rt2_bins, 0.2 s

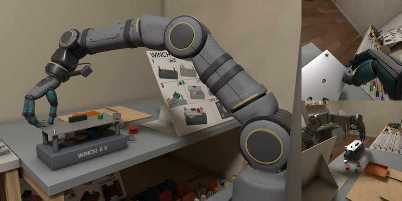R 515 270 100, 0 -1 -100, 3 100 -1, 20, tips 13 21 105, 20 54 105, 5 53 105. Base. Camera -160 508 290, 73 -65 -20, -67 -75 -1

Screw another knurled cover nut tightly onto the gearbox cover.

0 128 129 128 128 128 68 199 128 127 128 128 127 128 128 126 128 128 128 128
